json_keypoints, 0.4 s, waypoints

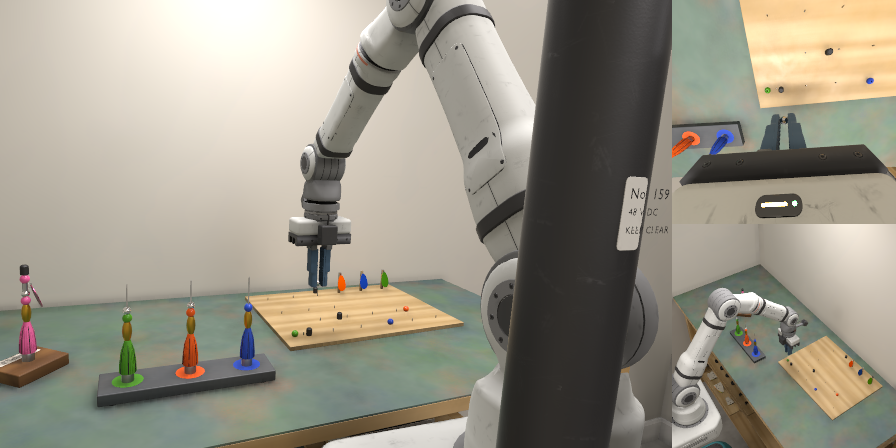R 589 49 129, 0 -1 -100, 9 -100 1, 10. Base. Camera -245 342 376, 92 -36 -15, -35 -93 6
{"arm": {"points": [588.3, 49.8, 249.3, 587.4, 64.0, 129.1, 590.0, 33.6, 129.4]}, "base": [0.0, 0.0, 0.000]}

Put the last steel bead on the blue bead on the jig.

{"arm": {"points": [512.2, 163.5, 308.8, 511.3, 173.1, 188.7, 513.1, 152.8, 188.8]}, "base": [0.2, 0.0, 0.000]}
